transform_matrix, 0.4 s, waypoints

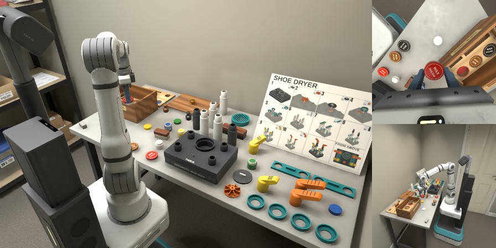R 363 317 164, 0 1 -100, 57 82 1, 50. Base. Camera -310 -631 752, 62 55 -55, 64 -77 -4
matrix: -0.819 0.574 0.002 0.363 0.574 0.819 0.007 0.317 0.003 0.007 -1.000 0.164; gripper: 0.050
base: 0.000 0.000 0.000

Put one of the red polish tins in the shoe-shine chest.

matrix: -0.819 0.573 0.003 0.506 0.573 0.819 0.006 0.381 0.001 0.007 -1.000 0.150; gripper: 0.039
